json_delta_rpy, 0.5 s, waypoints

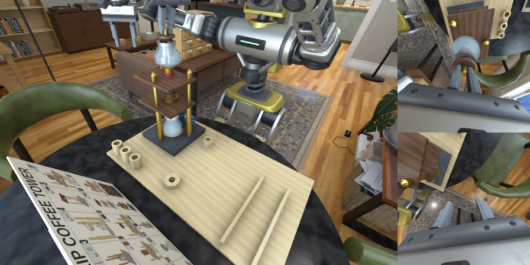R 385 -370 1104, -1 0 -100, 66 -75 0, 52. L 378 -151 1183, -11 -33 -94, 94 -33 0, 15. Base. Camera 792 312 1296, -61 -47 -64, -64 77 4

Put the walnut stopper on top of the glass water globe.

{"right": {"position": {"x": 0.3, "y": 0.3, "z": -0.3}}, "left": {"position": {"x": -0.1, "y": 0.6, "z": -13.9}, "rotation": {"roll": 0.6, "pitch": 0.5, "yaw": -0.1}, "grip": 0.09}, "base": {"forward": 0.0, "left": -0.2, "turn_left": 0.0}}
